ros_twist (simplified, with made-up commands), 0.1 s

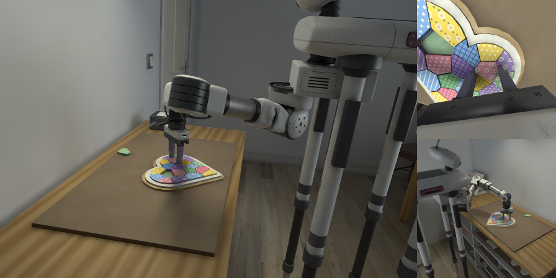R 616 -100 866, 0 0 -100, 70 -71 0, 48. Base. Camera 344 952 1332, 13 -93 -33, -98 -16 7

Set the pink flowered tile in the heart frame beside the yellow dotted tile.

twist: {linear: {x: 0.000, y: 0.000, z: 0.000}, angular: {x: 0.00, y: 0.00, z: 0.00}}
gripper: {position: 0.063}
cmd_vel: {linear: {x: 0.000, y: 0.000}, angular: {z: 0.00}}
